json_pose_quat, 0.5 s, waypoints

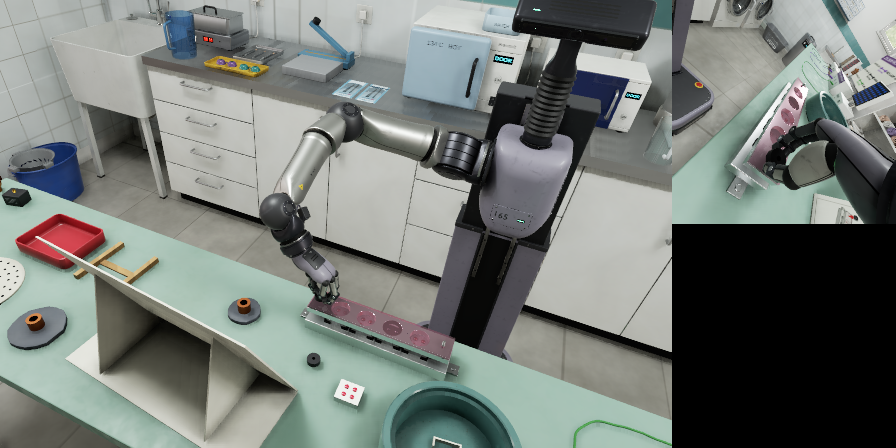R 471 -315 79, -1 -2 -100, 12 99 -2, 17, tips 16 25 104, 21 54 106, 5 55 105, -8 34 52. Base. Camera 1072 -44 765, -74 -30 -61, -42 91 5
{"arm": {"position": [0.471, -0.315, 0.079], "rotation": [0.003, -0.061, -0.998, 0.009], "gripper": 0.017, "thumb": [0.016, 0.025, 0.104], "index": [0.021, 0.054, 0.106], "middle": [0.005, 0.055, 0.105], "ring": [-0.008, 0.034, 0.052]}, "base": [0.000, 0.000, 0.000]}

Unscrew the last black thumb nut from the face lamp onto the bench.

{"arm": {"position": [0.473, -0.312, 0.079], "rotation": [0.001, 0.552, -0.834, 0.002], "gripper": 0.002, "thumb": [0.012, 0.042, 0.098], "index": [0.019, 0.043, 0.102], "middle": [0.005, 0.045, 0.101], "ring": [-0.008, 0.034, 0.049]}, "base": [0.000, 0.000, -0.001]}
